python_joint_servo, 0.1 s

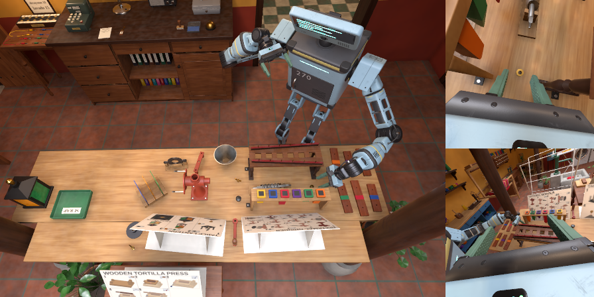R joints 87 43 -22 137 -94 72 34, 363 -94 556, 46 84 -29, 86 -51 -10, 110. L joints 41 51 -28 91 -103 65 -39, 525 337 82, 34 -46 -82, -80 -60 0, 46. Torso joints 479. Base. Camera 1277 314 1454, -38 -35 -86, -60 80 -5
right.servo_j([1.526, 0.757, -0.390, 2.389, -1.634, 1.254, 0.592])
right.gripper.move(0.110)
left.servo_j([0.724, 0.887, -0.480, 1.582, -1.803, 1.140, -0.688])
left.gripper.move(0.046)
torso.move(0.479)
base.move(0.000, 0.000, 0.000)

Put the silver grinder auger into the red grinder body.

left.servo_j([0.725, 0.878, -0.486, 1.572, -1.809, 1.134, -0.692])
